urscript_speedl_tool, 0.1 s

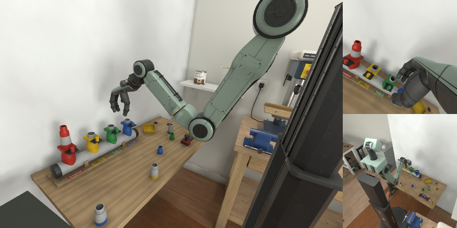R -224 323 756, -3 100 1, -81 -3 59, 46, tips 19 23 148, 30 89 150, 8 89 150, -13 49 80. Base. Camera 610, 4 38 92, 99 -10 0

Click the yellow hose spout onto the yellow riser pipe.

speedl(in_tool([-0.222, -0.082, 0.035, 0.02, 0.02, 0.02]), a=5)
rq_move(151)
set_thumb([0.000, 0.000, 0.000])
set_index([0.000, 0.000, 0.000])
set_middle([0.000, 0.000, 0.000])
set_ring([0.000, 0.000, 0.000])
set_base([0.000, 0.000, 0.00])
